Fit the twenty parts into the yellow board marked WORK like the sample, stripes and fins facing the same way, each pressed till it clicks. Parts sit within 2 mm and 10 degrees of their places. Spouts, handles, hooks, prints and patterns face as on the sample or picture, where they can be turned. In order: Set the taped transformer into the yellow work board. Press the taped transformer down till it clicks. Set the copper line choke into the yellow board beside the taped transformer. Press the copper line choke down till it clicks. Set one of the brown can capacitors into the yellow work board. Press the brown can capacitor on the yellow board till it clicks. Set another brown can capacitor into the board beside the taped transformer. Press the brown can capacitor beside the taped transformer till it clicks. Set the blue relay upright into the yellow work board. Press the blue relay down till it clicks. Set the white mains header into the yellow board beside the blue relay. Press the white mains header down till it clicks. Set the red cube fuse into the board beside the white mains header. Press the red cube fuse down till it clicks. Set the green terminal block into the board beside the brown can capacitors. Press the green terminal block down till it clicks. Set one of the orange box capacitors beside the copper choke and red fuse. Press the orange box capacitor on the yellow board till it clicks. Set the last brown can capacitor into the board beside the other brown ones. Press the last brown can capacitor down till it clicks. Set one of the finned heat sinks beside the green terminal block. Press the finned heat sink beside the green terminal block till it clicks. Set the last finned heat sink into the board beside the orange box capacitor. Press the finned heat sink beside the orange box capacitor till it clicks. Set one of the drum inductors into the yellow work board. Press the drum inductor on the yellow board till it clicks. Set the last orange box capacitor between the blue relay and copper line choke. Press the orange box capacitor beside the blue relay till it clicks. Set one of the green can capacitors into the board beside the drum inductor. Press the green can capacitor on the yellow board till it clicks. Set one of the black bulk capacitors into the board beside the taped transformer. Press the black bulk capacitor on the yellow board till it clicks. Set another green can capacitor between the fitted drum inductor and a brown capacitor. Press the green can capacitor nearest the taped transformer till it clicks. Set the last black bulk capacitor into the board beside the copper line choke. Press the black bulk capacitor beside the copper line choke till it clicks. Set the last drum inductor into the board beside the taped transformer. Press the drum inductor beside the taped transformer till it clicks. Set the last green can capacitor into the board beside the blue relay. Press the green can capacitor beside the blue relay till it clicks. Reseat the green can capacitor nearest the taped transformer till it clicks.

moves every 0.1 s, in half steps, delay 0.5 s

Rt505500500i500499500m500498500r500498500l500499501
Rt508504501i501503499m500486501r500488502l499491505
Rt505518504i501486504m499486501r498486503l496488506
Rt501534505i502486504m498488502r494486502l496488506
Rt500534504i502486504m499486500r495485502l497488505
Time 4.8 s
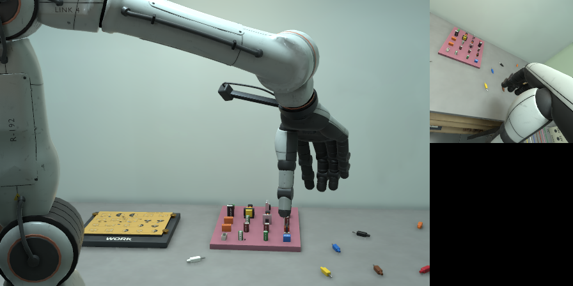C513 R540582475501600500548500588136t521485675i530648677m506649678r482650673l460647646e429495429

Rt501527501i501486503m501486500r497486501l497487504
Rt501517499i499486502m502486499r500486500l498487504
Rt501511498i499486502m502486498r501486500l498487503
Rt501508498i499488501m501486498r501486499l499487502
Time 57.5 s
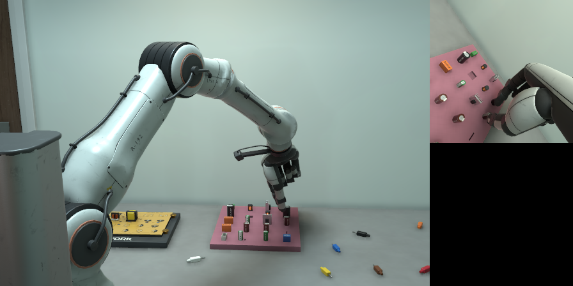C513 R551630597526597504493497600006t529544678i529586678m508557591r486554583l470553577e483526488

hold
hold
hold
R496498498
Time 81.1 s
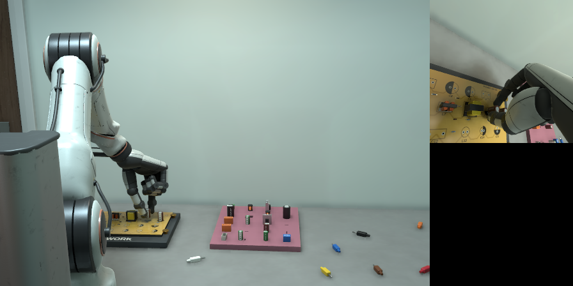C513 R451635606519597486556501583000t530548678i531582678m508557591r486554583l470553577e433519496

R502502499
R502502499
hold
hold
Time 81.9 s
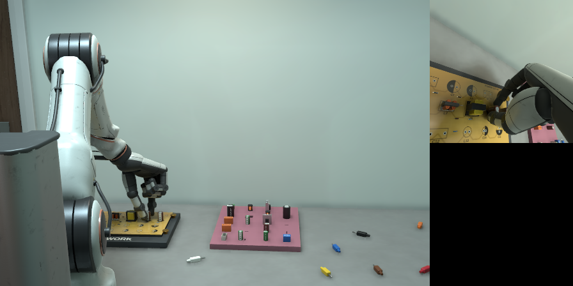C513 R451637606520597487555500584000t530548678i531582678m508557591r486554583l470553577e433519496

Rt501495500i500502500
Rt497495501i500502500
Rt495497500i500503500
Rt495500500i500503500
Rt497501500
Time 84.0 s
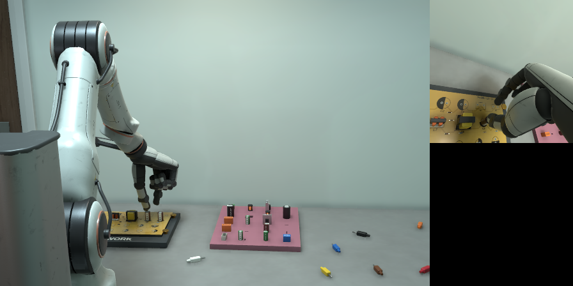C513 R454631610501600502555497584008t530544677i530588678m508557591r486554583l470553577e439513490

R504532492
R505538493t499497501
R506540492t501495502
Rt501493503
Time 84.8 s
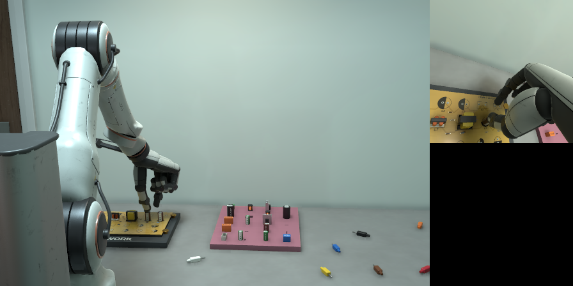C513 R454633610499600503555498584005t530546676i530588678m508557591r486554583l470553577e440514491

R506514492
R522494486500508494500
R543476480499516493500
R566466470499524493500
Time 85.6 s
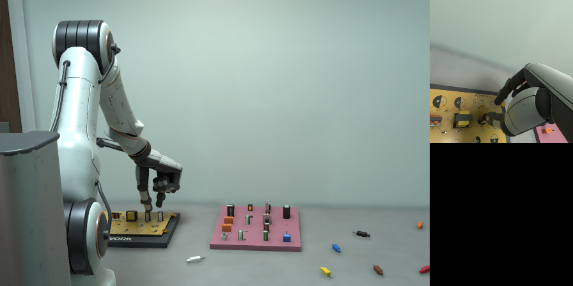C513 R459631607501600502560498580007t532545677i530588678m508557591r486554583l470553577e441512489

R599496456492534494500t499500500
R602498456491536495500
R601498455491536495500
R602500454491536495500
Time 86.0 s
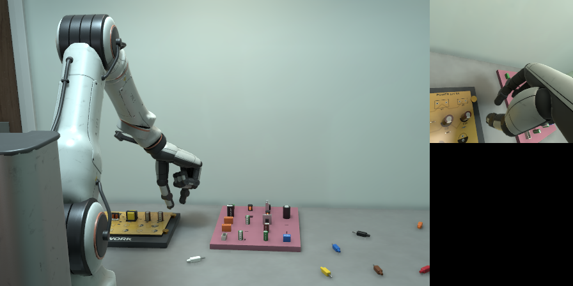C513 R479627598505600497577498564008t530544678i530588678m508557591r486554583l470553577e445511486

R602498456491536495500
R602500456490536498500
R603500455490536498500
R599504456490534498500
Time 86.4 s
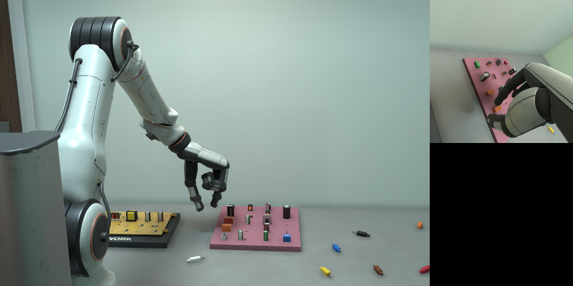C513 R500627589506599490591499541008t529544678i530588678m508557591r486554583l470553577e450513488

R594506460490532498500
R586510462492530499500
R572514468492526499500
R556520474494520500500
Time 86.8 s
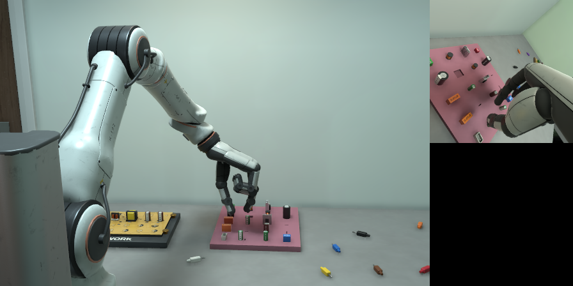C513 R522627579503598483599500516008t529544678i530588678m508557591r486554583l470553577e459517492

R541522481496514498500
R524520488
R509518495499502498500
hold
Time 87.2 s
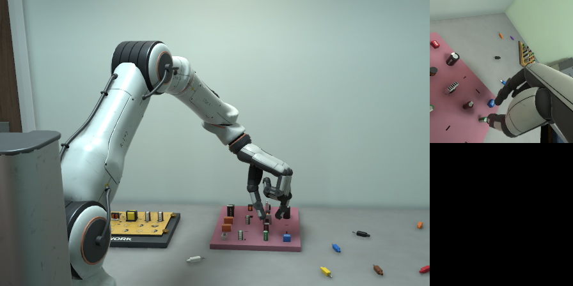C513 R541629571498597477600500493008t529544678i530588678m508557591r486554583l470553577e468526497

hold
hold
hold
hold
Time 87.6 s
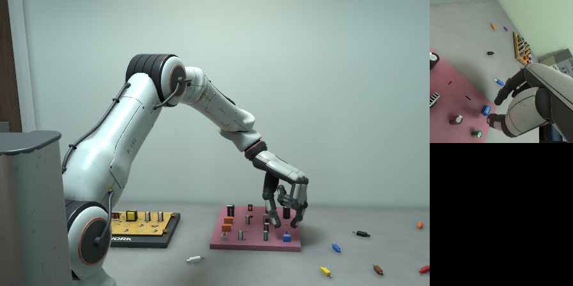C513 R547634568496597475599500486008t529544678i530588678m508557591r486554583l470553577e472530499

hold
hold
R496498498
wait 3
Rt499505500i500503500
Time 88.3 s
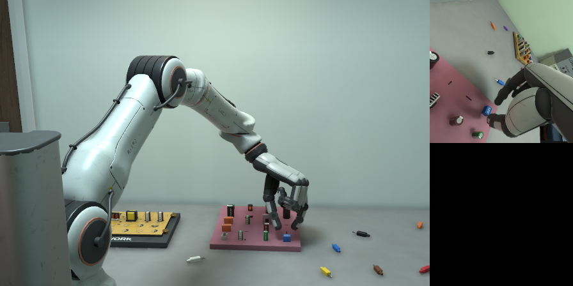C513 R547634568497597475599500486008t529544678i530588678m508557591r486554583l470553577e472531499

Rt500505500
Ri500503500
Ri500503501
hold
hold
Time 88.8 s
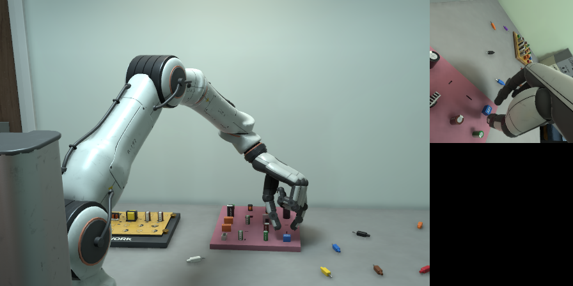C513 R547634568497597475599500486007t529544678i530588678m508557591r486554583l470553577e472530499

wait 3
R497510497
R496520498
R496526498
R499522498
R502518499
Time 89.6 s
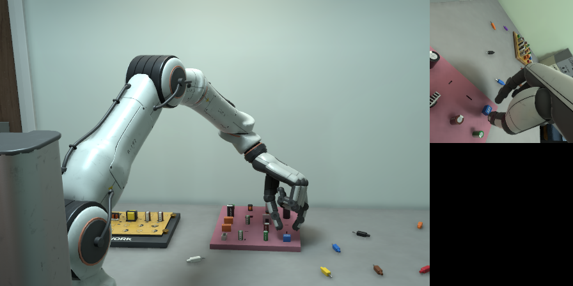C513 R547634568497597475599500486005t529549678i530593679m508557591r486554583l470553577e472530499

R502512499
hold
R500500497
hold
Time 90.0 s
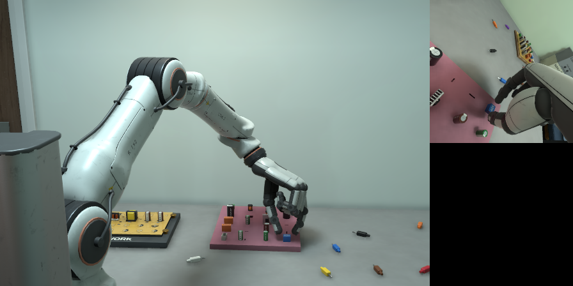C513 R546639568497597475599500486005t529549678i530593679m508557591r486554583l470553577e472532500

hold
hold
Rt501498500
Rt500497500
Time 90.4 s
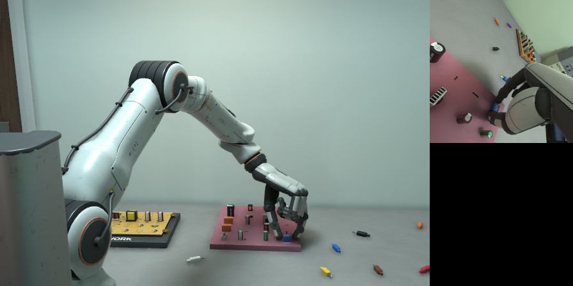C513 R547641569497597475599500486005t529549678i530593679m508557591r486554583l470553577e473533501

Rt500496500i500498500
Rt501498500i501498500
Rt501501499i501498500
Rt500503499i501498500
Rt500505499i501498500
Rt500503500i501498500
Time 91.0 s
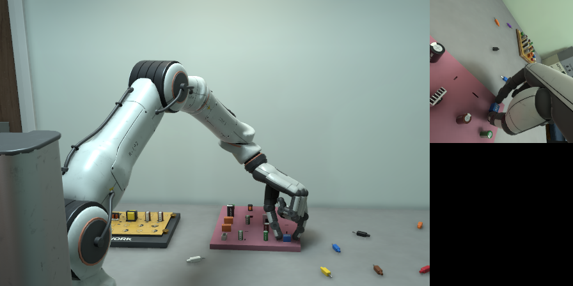C513 R547641568497597475599500486007t529547678i530593679m508557591r486554583l470553577e473533501

Ri500498500
Ri500498500
Rt501501500
hold
Rt501502500
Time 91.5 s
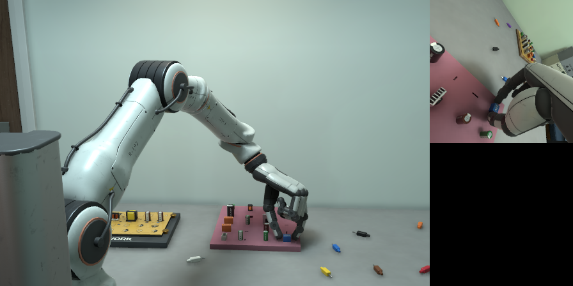C513 R547641568497597475599500486003t530549677i532590679m508557591r486554583l470553577e473533501

Rt501502500
hold
hold
Rt501500500
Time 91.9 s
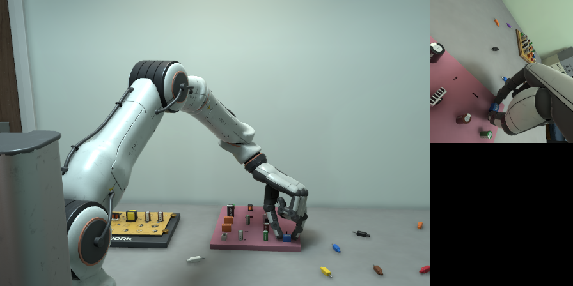C513 R547641568497597475599500486003t530549677i532589679m508557591r486554583l470553577e473533501

Rt501498500
R499494498t500496500
R499486498t500496500
R499474498t499499500
R499470498t499502500
R499480498t499503500
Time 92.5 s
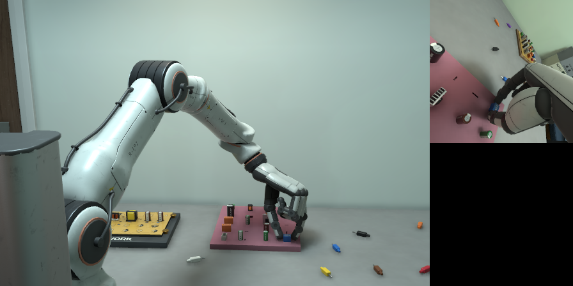C513 R547641568497597475599500486002t531550677i532589679m508557591r486554583l470553577e473533501

hold
hold
hold
hold
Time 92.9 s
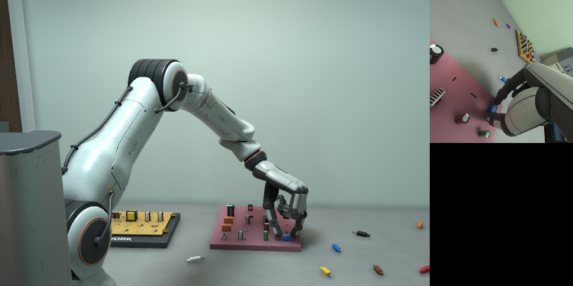C513 R547638568497597475599500486005t531546677i532588679m508557591r486554583l470553577e472531500

hold
hold
hold
hold
